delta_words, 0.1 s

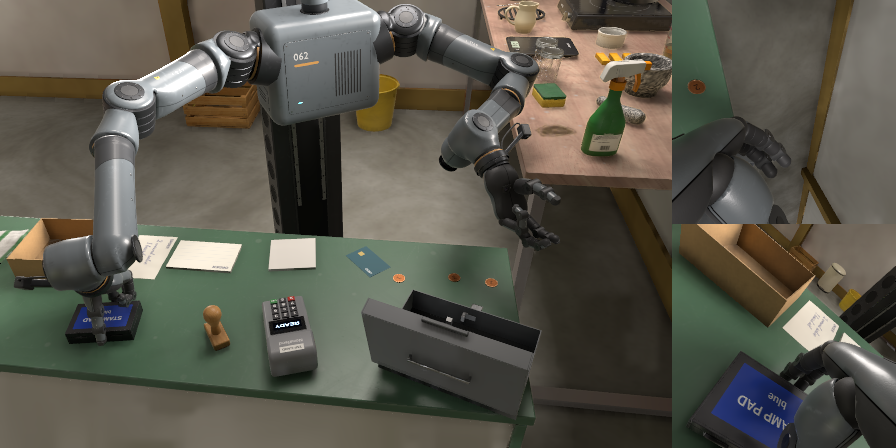R -434 743 723, -4 99 -10, 0 10 99, 91, tips 17 -7 124, 28 100 125, 6 100 124, -13 41 66. L 353 581 776, 44 -14 -89, -6 -99 13, 63, tips 17 -7 124, 27 -86 125, 6 -86 125, -13 -40 67. Camera 766, -2 60 80, 100 3 0

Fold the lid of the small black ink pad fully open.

R right 0 tipaway 0 close 10t500505500i500495500m500494501r500500499 L right 0 open 1t500500500i500500500m500500500r500500499
